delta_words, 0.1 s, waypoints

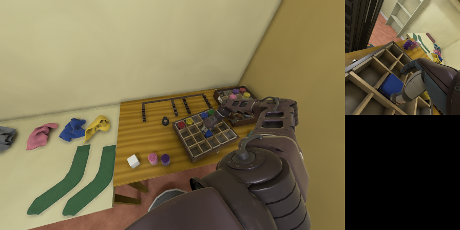R 224 634 379, 0 100 0, -90 0 -44, 57, tips 13 4 104, 20 73 105, 6 75 106, -9 36 48, -18 34 44. Base. Camera 1546, 0 78 63, 100 0 0

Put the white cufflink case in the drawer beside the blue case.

R left 49 up 9 near 18 tipaway 0 open 4t500498500i500503500m499502499r500498507l500499502 B500500500
